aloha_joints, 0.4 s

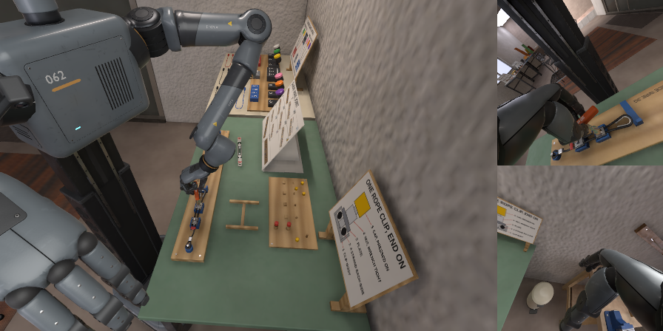R joints 27 51 8 138 55 -115 40, 477 -282 532, 0 0 -100, 100 0 0, 96, tips 17 -13 122, 29 106 123, 6 107 125, -18 107 121. L joints 79 59 -123 131 103 -34 -86, 239 131 134, 1 -1 -100, 85 53 0, 9, tips 16 -33 123, 25 -60 125, 6 -57 124, -13 -42 57. Torso joints 863. Base. Camera 671 -299 794, -34 65 -68, 88 47 2
[1.381, 1.025, -2.139, 2.290, 1.792, -0.594, -1.502, 0.09, 0.016, -0.033, 0.123, 0.025, -0.060, 0.125, 0.006, -0.057, 0.124, -0.013, -0.042, 0.057, 0.463, 0.886, 0.132, 2.403, 0.959, -2.007, 0.700, 1.00, 0.017, -0.013, 0.122, 0.029, 0.106, 0.123, 0.006, 0.107, 0.125, -0.018, 0.107, 0.121, 0.863, 0.000, 0.000, 0.000]

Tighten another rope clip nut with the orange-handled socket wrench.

[1.392, 0.917, -2.095, 2.246, 1.810, -0.789, -1.700, 0.00, 0.019, -0.052, 0.116, 0.024, -0.048, 0.121, 0.006, -0.049, 0.120, -0.013, -0.041, 0.058, 0.466, 0.886, 0.129, 2.405, 0.959, -2.009, 0.703, 1.00, 0.017, -0.013, 0.122, 0.029, 0.106, 0.124, 0.006, 0.107, 0.125, -0.018, 0.107, 0.121, 0.863, 0.000, 0.000, 0.000]
